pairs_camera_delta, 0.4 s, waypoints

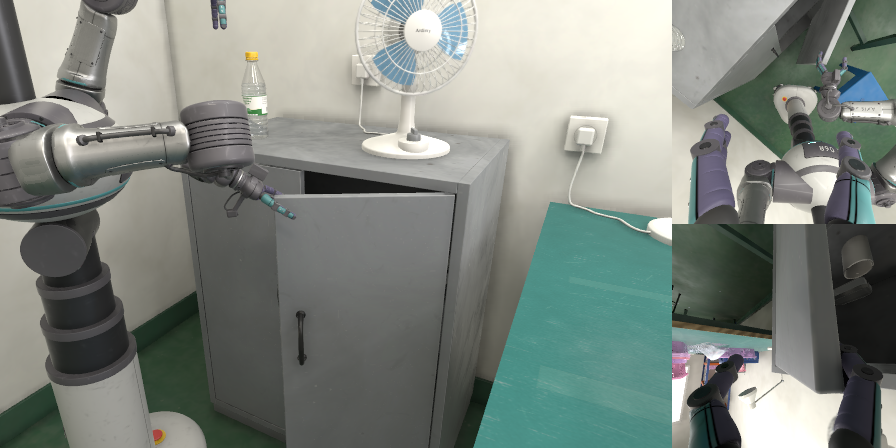R -91 -29 866, 80 47 37, -23 -31 92, 67, tips 0 -40 96, 8 39 97, -8 39 97. L -211 -369 852, 0 92 38, 29 36 -88, 83, tips 0 50 96, 8 -49 97, -8 -49 97. Camera 677, 0 -92 -38

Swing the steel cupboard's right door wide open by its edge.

R: position x=+22 y=+36 z=-93 rotation rx=-4.2 ry=-9.7 rz=-4.5 grip=-1 thumb thumb_x=+0 thumb_y=+0 thumb_z=+1 index index_x=+0 index_y=+0 index_z=+0 middle middle_x=+0 middle_y=+0 middle_z=+0 | L: position x=+0 y=+0 z=+0
